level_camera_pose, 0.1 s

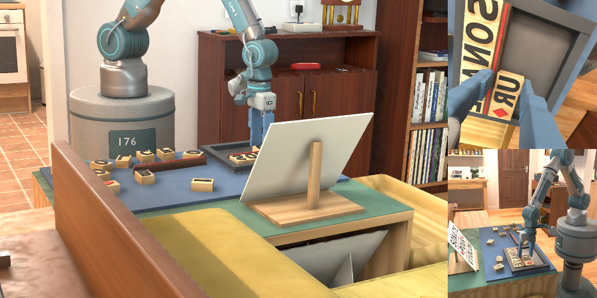R 102 467 1701, 0 100 1, -45 -1 89, 53. Base. Camera 515, 1 28 96, 100 -2 0
R525617675500600501455499589053 B500500500

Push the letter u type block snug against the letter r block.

R526617675500600500455499589053
